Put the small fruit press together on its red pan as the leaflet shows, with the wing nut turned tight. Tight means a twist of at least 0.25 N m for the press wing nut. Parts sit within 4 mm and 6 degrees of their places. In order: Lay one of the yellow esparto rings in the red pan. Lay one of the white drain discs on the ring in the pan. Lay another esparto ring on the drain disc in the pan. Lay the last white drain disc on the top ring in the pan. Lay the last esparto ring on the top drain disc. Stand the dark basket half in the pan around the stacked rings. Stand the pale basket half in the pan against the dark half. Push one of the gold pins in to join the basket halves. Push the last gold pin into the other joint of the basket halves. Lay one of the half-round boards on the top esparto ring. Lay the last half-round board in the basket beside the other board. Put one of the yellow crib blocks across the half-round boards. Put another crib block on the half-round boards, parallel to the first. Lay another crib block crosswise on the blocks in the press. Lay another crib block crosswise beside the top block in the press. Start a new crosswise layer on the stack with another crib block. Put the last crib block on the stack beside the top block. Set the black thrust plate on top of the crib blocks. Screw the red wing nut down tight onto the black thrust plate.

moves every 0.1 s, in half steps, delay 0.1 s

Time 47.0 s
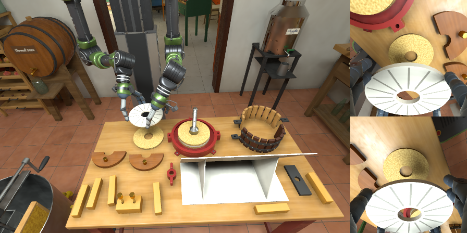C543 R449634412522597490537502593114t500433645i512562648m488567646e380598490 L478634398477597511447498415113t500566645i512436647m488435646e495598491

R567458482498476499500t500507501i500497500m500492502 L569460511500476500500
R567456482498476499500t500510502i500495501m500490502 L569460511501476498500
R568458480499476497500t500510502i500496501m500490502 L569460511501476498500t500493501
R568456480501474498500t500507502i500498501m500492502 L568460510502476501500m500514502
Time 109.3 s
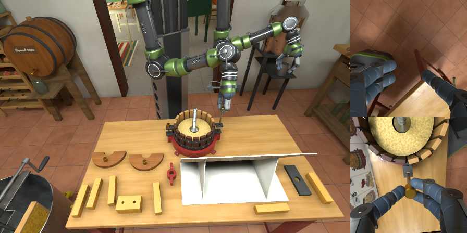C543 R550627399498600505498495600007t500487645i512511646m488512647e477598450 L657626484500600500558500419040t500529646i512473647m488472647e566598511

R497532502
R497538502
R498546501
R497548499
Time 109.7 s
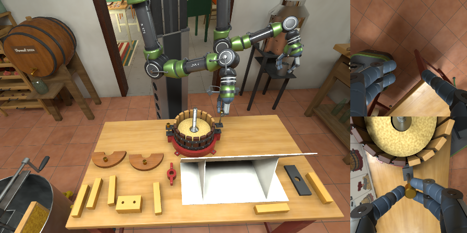C543 R550634400498600505498495600007t500487645i512511646m488512647e475598450 L657626484500600500558500419040t500529646i512473647m488472647e566598511

R497546499
R498542501
R498540501t500510496i500490496m500488495
R497538502
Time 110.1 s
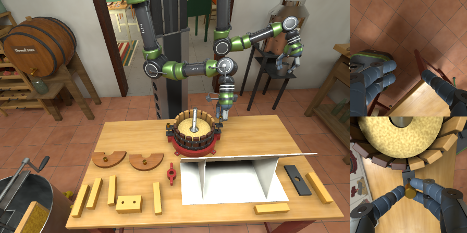C543 R550642399498600505498495600007t500487645i512511646m488512647e474598451 L657626484500600500558500419040t500529646i512473647m488472647e566598511

R497534502
R497526502
R498518501
R497510499
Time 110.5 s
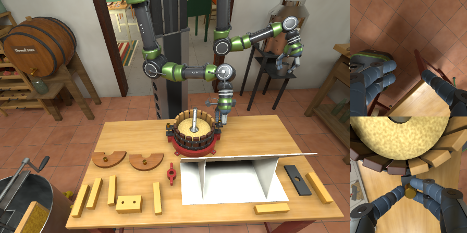C543 R550648400498600504498495600007t500487645i512511646m488511647e473598451 L657626484500600500558500419040t500529646i512473647m488472647e566598511

hold
hold
hold
Rt500505498i500495498m500494498
Rt500501500i500499500m500500501
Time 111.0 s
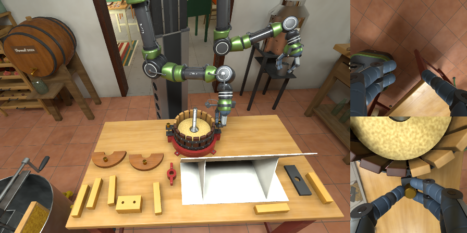C543 R550649399498600504498495600007t500487645i512511646m488511647e473598451 L657626484500600500558500419040t500529646i512473647m488472647e566598511

Rt500499500i500502500m500502500
Rt500498500i500503500m500503500
Rt500497500i500504500m500504500
Rt500494500i500507500m500508500
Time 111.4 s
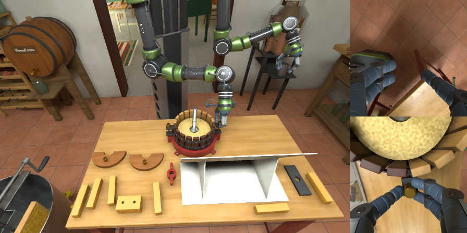C543 R550649399498600504498495600012t500484645i512514647m488513647e473598451 L657626484500600500558500419040t500529646i512473647m488472647e566598511

Rt500494500m500509500
Rt500497500m500509500
Rm500504500
Rm500499500
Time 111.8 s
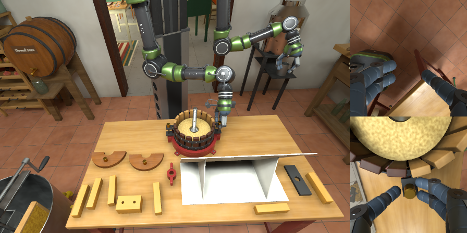C543 R550649399498600504498495600025t500479645i512520647m488522647e473598451 L657626484500600500558500419040t500529646i512473647m488472647e566598511

R498494501
R498488501
R498472501
R498450501
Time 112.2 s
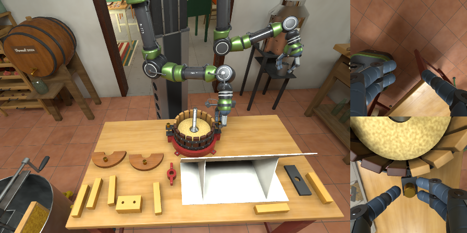C543 R550647399498600504498496600024t500479645i512520647m488520646e473598451 L657626484500600500558500419040t500529646i512473647m488472647e566598511

R498424501
R498400501
R498390501
R497390499
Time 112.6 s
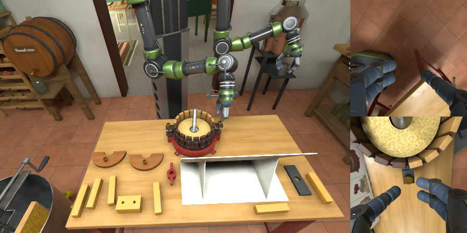C543 R550631399499600504498496600024t500479645i512520647m488520646e475598450 L657626484500600500558500419040t500529646i512473647m488472647e566598511

R497408499
R497432499
R498458501
hold
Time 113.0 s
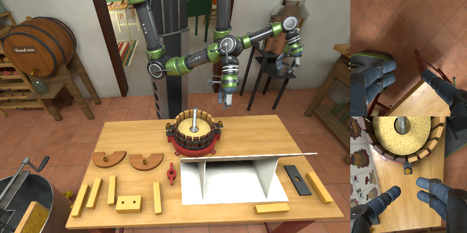C543 R550618399498600504498496600024t500479645i512520647m488520646e479597448 L657626484500600500558500419040t500529646i512473647m488472647e566598511

hold
hold
hold
B501496496
B503485485
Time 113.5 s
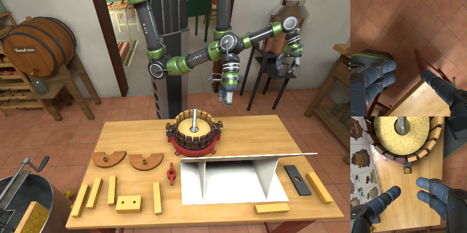C543 R550617399498600504498496600024t500479645i512520647m488520646e479597448 L657626484500600500558500419040t500529646i512472647m488472647e566598511

B505470470
R488500493 B507456456
B508447447
B508444445
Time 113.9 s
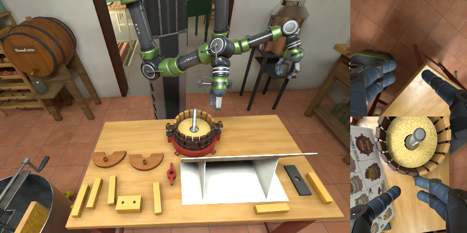C543 R529617386498600504508496600024t500479645i512520647m488520646e460597440 L644626459500600500550500413040t500529646i512473647m488472647e553598492

B508448448
B507457456
B505470468
B502486484
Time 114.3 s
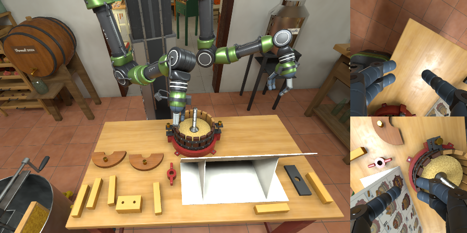C543 R494617369500600505522495597024t500479645i512520647m488520646e437597434 L618625425501600501537500407040t500529646i512473647m488472647e537598473

hold
hold
hold
hold
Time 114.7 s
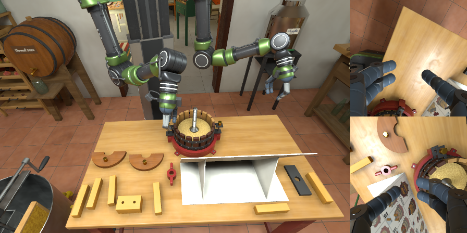C543 R493617369499600505524496597024t500479645i512520647m488520646e437597434 L618626423500600500536500407040t500529646i512473647m488472647e537598473

R491500497501500499500
hold
hold
hold
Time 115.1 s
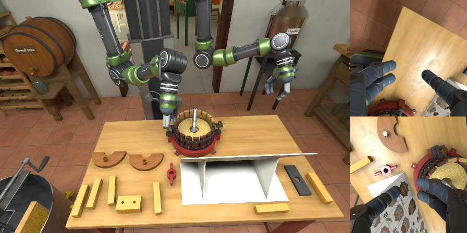C543 R492617369500600505524495597024t500479645i512520647m488520646e437597434 L617626423500600500536500407040t500529646i512473647m488472647e536598473

hold
hold
hold
R483506501500504500500t500498500i500502500m500502500
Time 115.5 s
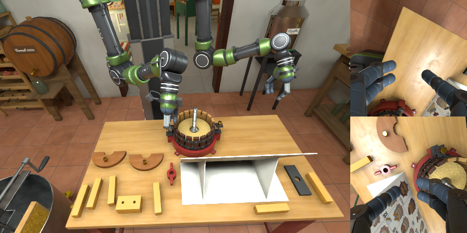C543 R492617369500600505524495597024t500479645i512520647m488520646e437597434 L617626423500600500536500407040t500529646i512473647m488472647e536598473

R467516500500508500500
R441532499499516501500
R418546497497522500500
R395560498497528500500
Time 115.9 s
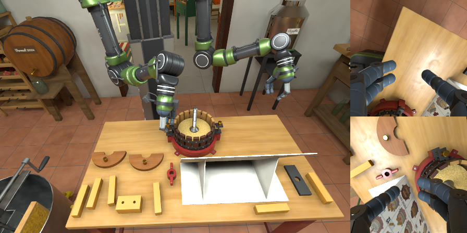C543 R486621369499600505530495595027t500477645i512522647m488522647e431598438 L617626423500600500536500407040t500529646i512473647m488472647e536598473

R380566497497532500500
R374570497499534501500
R372570496497536503500
R372572496497536503500
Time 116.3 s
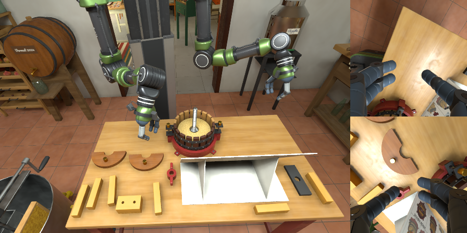C543 R465633368501600504548496588028t500477645i512522647m488522647e421598448 L617626423500600500536500407040t500529646i512473647m488472647e536598473

R374572497497536503500
R374572497496534502500
R374572497496534502500
R372572496496536502500
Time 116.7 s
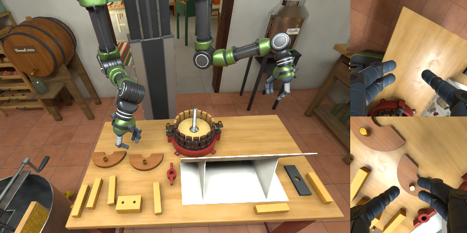C543 R443646367501600503566498575028t500477645i512522647m488522647e418597458 L617626423500600500536500407040t500529646i512473647m488472647e536598473

R374572495497536503500
R381566496497532503500
R394560497497528503500
R419544499497522503500
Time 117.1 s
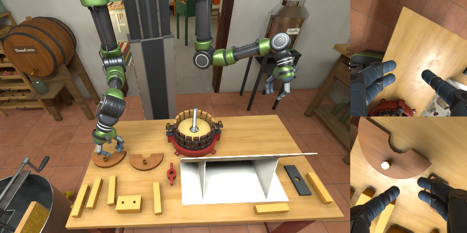C543 R421658366501600502580498560028t500477645i512522647m488522647e421597461 L617626423500600500536500407040t500529646i512473647m488472647e537598473

R445530498499516501500
R470514497499508501500
R487506499
hold
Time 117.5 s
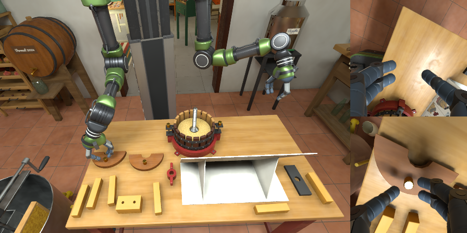C543 R412664365501600501585499552028t500477645i512522647m488522647e423597460 L617626423500600500536500407040t500529646i512473647m488472647e537598473

hold
R500506503
R500514503
R499522501
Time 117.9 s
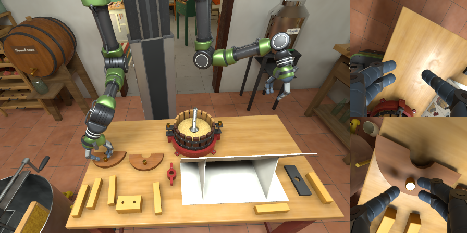C543 R412665365500600501585499552028t500477645i512522647m488522647e423597460 L617626423500600500536500407040t500529646i512473647m488472647e536598473

R497528503t500503500i500495500m500496500
R497524503t500504500m500495500
R499518504t500504500i500495500m500495500
Rt500504500i500494500m500495500
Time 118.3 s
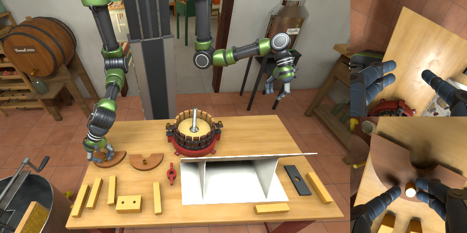C543 R412669366500600501585499552020t500481645i512518647m488518647e423597459 L617626423500600500536500407040t500529646i512473647m488472647e536598473

Rt500504500i500495500m500495500
Rt500504500i500494500m500495500
Rt500504501i500494500m500499500
Rt500504501i500494500m500501500
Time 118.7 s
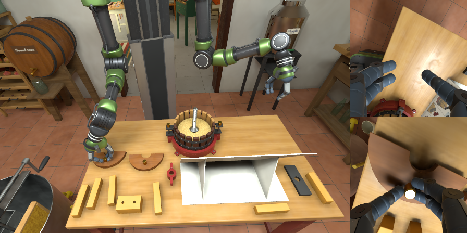C543 R412670366500600501585500552011t500485645i512511647m488514647e423597459 L617626423500600500536500407040t500529646i512473647m488472647e536598473

Rt500501500i500499500m500499500
Rt500506496i500495497m500492497
Rt500512494i500490495m500488496
R499494501t500512494
R499486501
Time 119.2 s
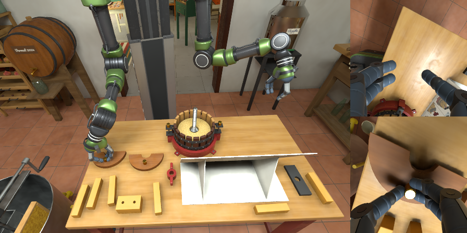C543 R412670366500600501585499552007t500487645i512509646m488513646e423597459 L617626423500600500536500407040t500529646i512473647m488472647e536598473

R499468501t500512495m500489496
R503448503500504500500
R516430509500514500500m500488495
R533424517499528499500t500513495i500490496m500486495
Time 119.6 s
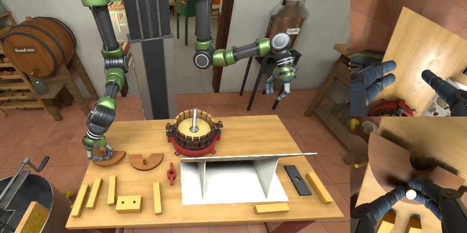C543 R412664366500600501586500551006t500488644i512508646m488513647e423597460 L617626423500600500536500407040t500529646i512473647m488472647e536598473

R553434531496548499500t500515493i500489495m500485494
R571446541494562497500
R581458551488572492500
R581464557483574486500m500484493
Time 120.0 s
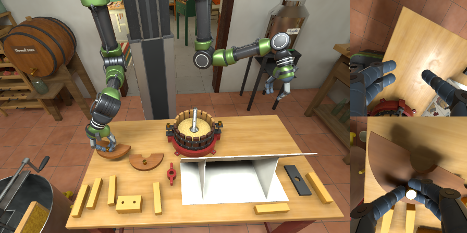C543 R422652371501600497597500523006t500488644i512508646m488513647e419597462 L617626423500600500536500407040t500529646i512473647m488472647e536598473

R574470561474572478500
R569474561468568470500
R563476561463562460500
R557478562463558455500
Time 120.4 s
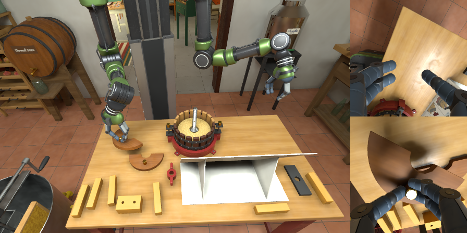C543 R436647381509597477597487481006t500488644i512508646m488513647e411594471 L617626423500600500536500407040t500529646i512473647m488472647e536598473

R556480563467556447500
R556482566474554443500
R559482569485552437500
R561484570495550435500
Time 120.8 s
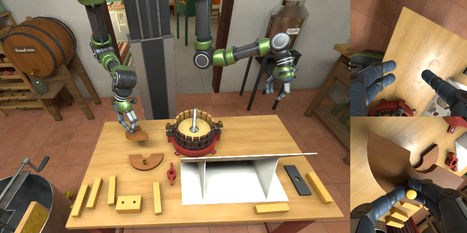C543 R446643391525585453577453457005t500488644i512508646m488513647e398586484 L617626423500600500536500407040t500529646i512473647m488472647e537598473

R562482571510548436500
R563482573523548440500
R566480570539548449500
R569480567551548457500
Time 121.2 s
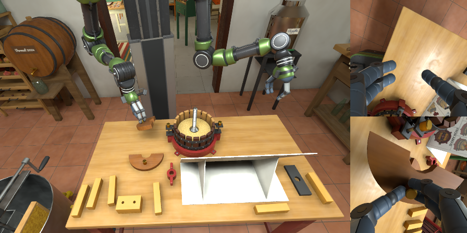C543 R458640404539576448539435435005t500488644i512508646m488513647e388581487 L617626423500600500536500407040t500529646i512473647m488472647e537598473

R570480563558548472500
R570480557563548485500
R572480548562550498500
R574480541561554508500
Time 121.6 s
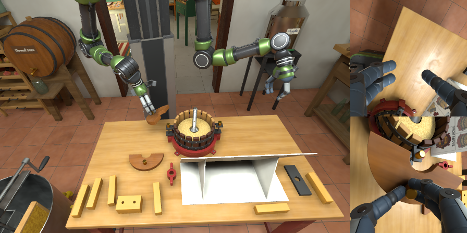C543 R470637415537585464506459409005t500488644i512508646m488513647e389586477 L617626423500600500536500407040t500529646i512473647m488472647e536598473

R579480535556558516500
R584480527549562524500
R593482518539566525500
R602484508532570524500
